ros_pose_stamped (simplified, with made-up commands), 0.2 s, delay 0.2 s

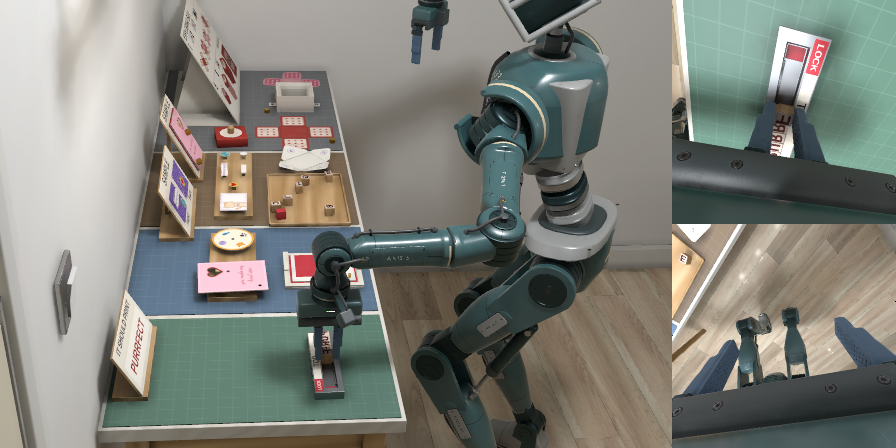R 381 -154 304, 0 0 -100, 0 -100 0, 110. L 156 714 43, 0 0 -100, 81 59 0, 21. Base. Camera -453 1845 1069, 41 -76 -51, -87 -49 4
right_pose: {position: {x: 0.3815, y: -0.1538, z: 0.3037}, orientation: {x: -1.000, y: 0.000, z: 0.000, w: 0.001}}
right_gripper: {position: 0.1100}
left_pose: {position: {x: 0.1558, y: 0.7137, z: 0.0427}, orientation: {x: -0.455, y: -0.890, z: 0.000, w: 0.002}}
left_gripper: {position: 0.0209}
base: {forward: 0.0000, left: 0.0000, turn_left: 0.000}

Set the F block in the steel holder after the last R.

right_pose: {position: {x: 0.3819, y: -0.1531, z: 0.3036}, orientation: {x: -1.000, y: 0.000, z: 0.000, w: 0.000}}
left_pose: {position: {x: 0.1580, y: 0.7125, z: 0.0325}, orientation: {x: -0.456, y: -0.890, z: 0.000, w: 0.000}}
left_gripper: {position: 0.0110}
base: {forward: -0.0001, left: 0.0000, turn_left: 0.000}
